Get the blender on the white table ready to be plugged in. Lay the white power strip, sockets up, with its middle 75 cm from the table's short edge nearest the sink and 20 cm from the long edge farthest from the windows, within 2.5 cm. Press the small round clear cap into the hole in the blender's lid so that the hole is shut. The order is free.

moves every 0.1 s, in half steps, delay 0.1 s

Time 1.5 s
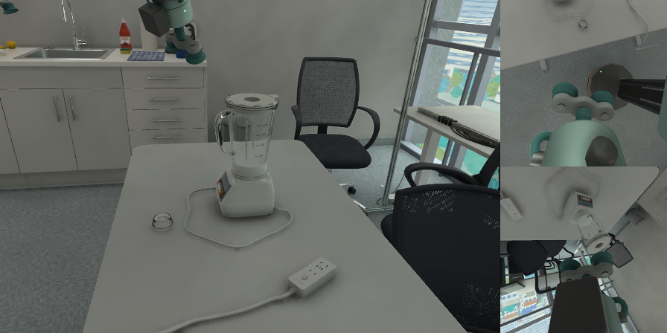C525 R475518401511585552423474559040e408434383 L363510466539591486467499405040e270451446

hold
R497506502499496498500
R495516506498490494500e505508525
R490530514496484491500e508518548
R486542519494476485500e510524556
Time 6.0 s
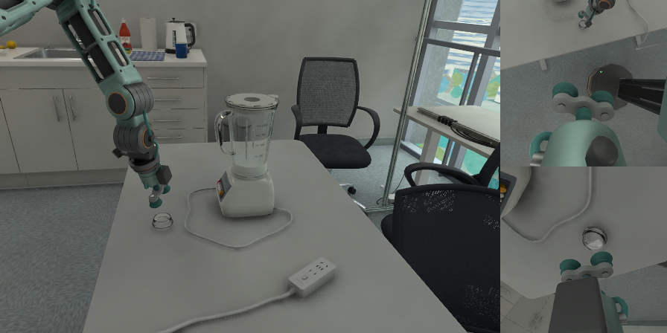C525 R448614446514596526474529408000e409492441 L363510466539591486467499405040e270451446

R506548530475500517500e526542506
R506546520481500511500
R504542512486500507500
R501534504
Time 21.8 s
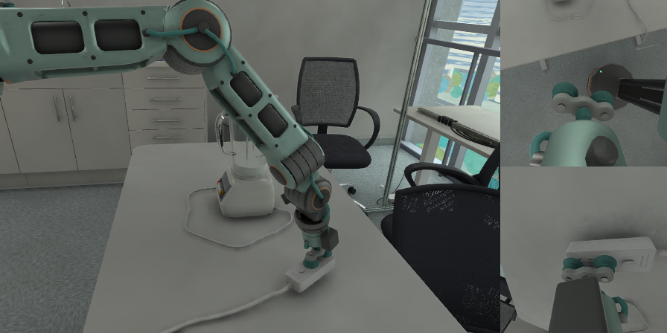C525 R542621403527595516432530433000e479512392 L363510465539591486467499405040e270451446

R491428501501500487500
R494444502500500490500
R497464499501500494500
R500482500
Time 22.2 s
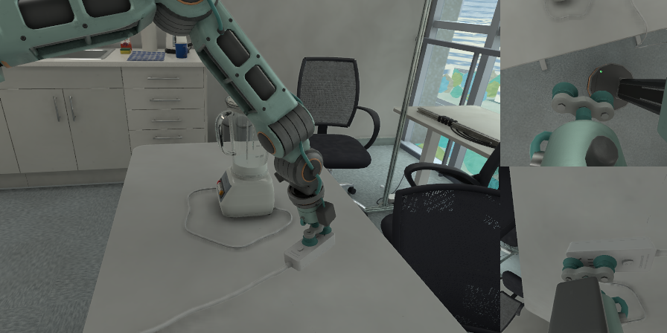C525 R540608403534593515434535433000e475498396 L363510466539591486467499405040e270451446

hold
R500498500
hold
R496498501503500498500
R481498504503498493500
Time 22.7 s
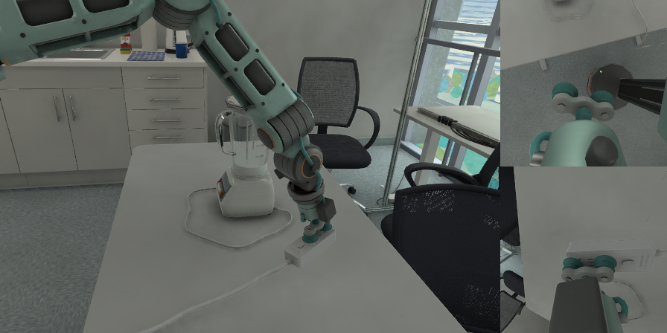C525 R540607403534593516434535433000e474496396 L363510466539591486467499405040e270451446

R460498506503496491500
R435498511503496486500
R414498513503494483500
R401496515503492486500
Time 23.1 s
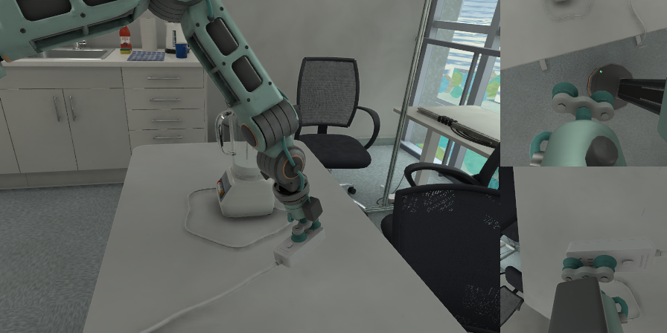C525 R532607404539590518438540433000e471492400 L363510465539591486467499405040e270451446

R396498515502492492500e457476544
R396500518502490499500
R398502517501490504500
R398502517501488512500
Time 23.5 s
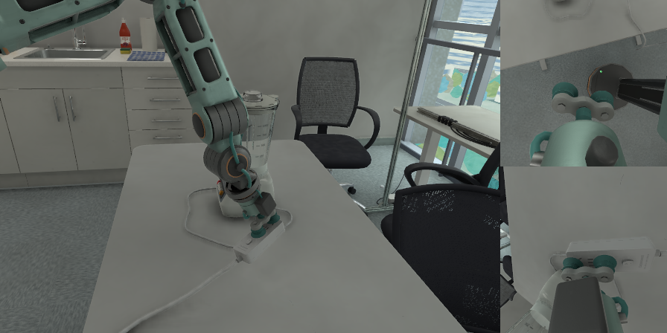C525 R510606408544588521445544429000e462487409 L363510466539591486467499405040e270451446

R399508516500488517500
R404520515498488521500
R415534515498490521500
R436554513498492518500
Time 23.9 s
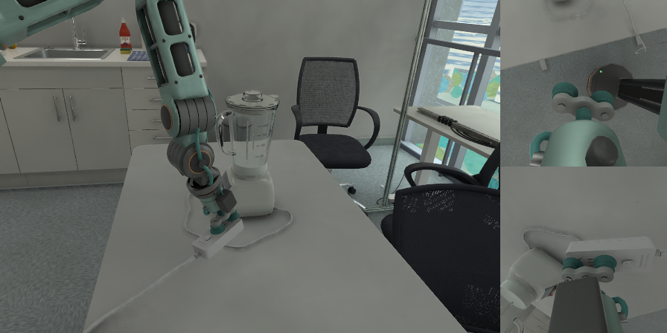C525 R489608411532592522447537424000e457484413 L363510465539591486467499405040e270451446

R457570508497494514500
R476570504498498511500e511564519
R487558502500500507500e509556513
R493544500
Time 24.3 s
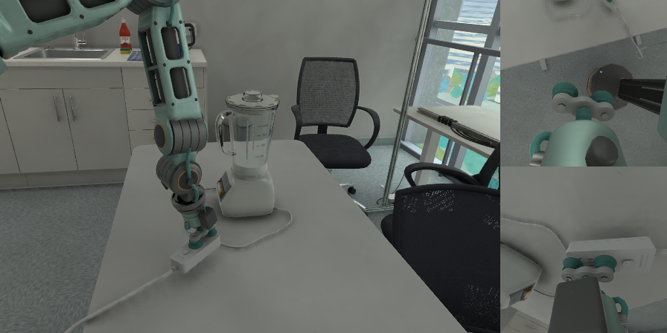C525 R479622413521596521446529421000e459495417 L363510466539591486467499405040e270451446

R497530499
R498514501502500499500
R500504500
hold
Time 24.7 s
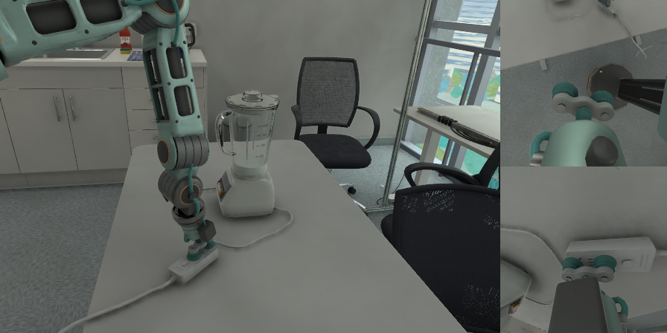C525 R478628413519596520446527420000e459501418 L363510466539591486467499405040e270451446

R502502499503500498500
hold
hold
hold
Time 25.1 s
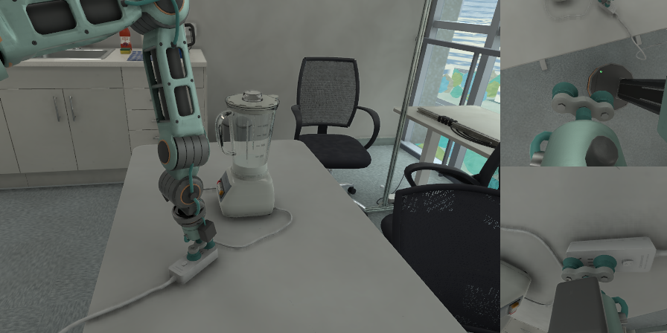C525 R478629413518596520446526420000e459501418 L363510466539591486467499405040e270451446

hold
hold
hold
hold
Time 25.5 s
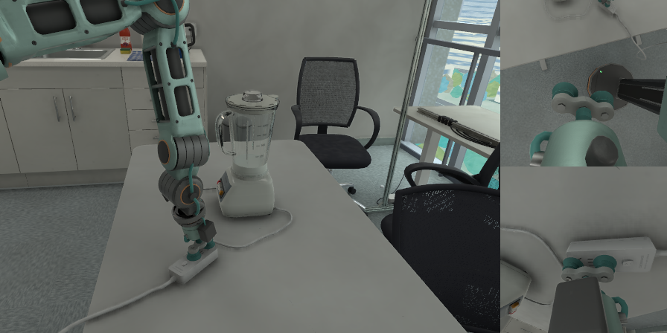C525 R478628413518596520446526420000e459501418 L363510466539591486467499405040e270451446

R500498500503500498530
R500496500
R502490499
R501482497
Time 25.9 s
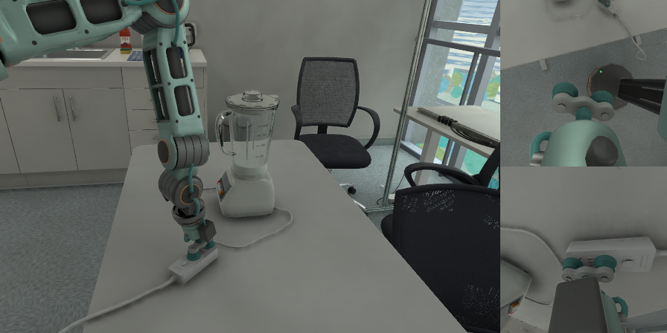C525 R478628414518596520446527420040e460501418 L363510466539591486467499405040e270451446

R496468498499500498500
R492454496497500499500
R483436490496500501500
R475422481494500502500
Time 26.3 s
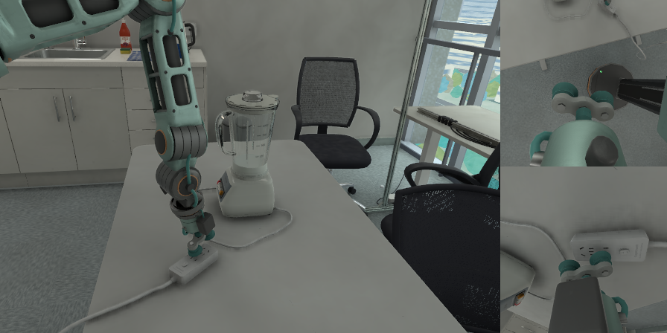C525 R477622413519596520446527420040e458495417 L363510466539591486467499405040e270451446

R462418473494502502500
R453424467494502502500
R452428465494500502500
R456436467492500503500
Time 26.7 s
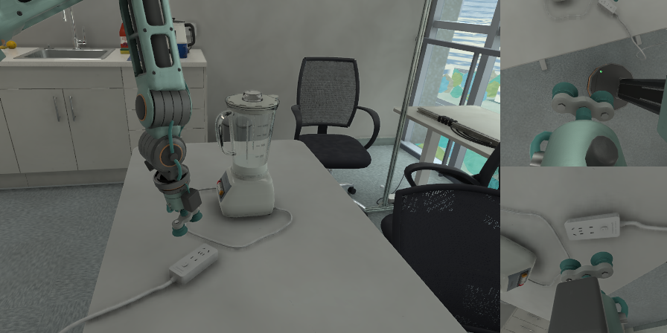C525 R470605408518597516446523419040e452478415 L363510466539591486467499405040e270451446

R466450475
R476466483497500502500
R486484490
hold
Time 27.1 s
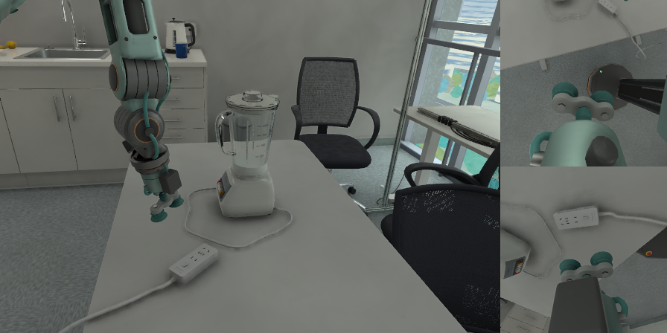C525 R462594402517598512445519419040e444466411 L363510466539591486467499405040e270451446

hold
hold
hold
hold
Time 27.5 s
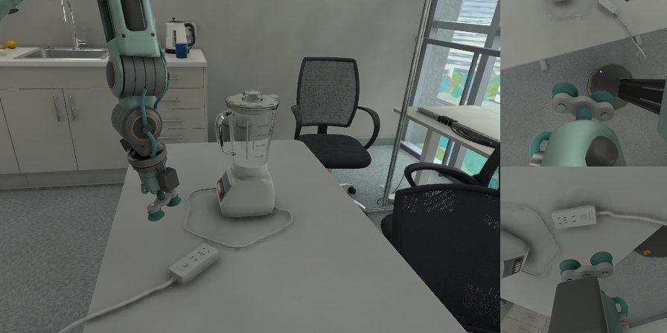C525 R461594402516598512445519419040e444466411 L363510466539591486467499405040e270451446

hold
hold
hold
hold
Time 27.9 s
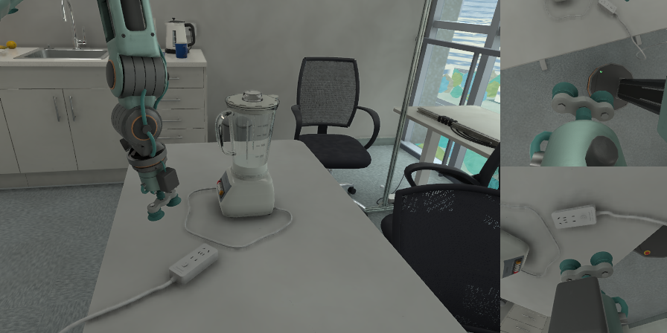C525 R461594402516598512445519419040e444466411 L363510466539591486467499405040e270451446

hold
hold
hold
hold
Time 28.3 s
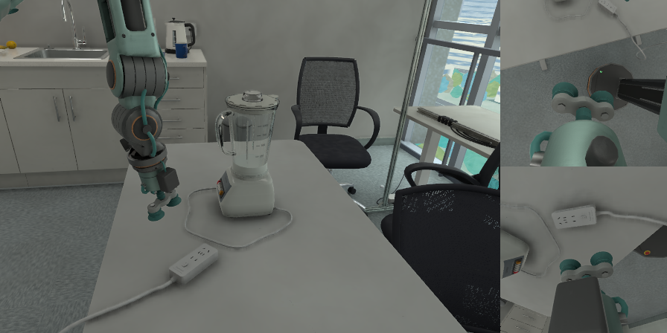C525 R461594402516598512445519418040e444466411 L363510466539591486467499405040e270451446

done
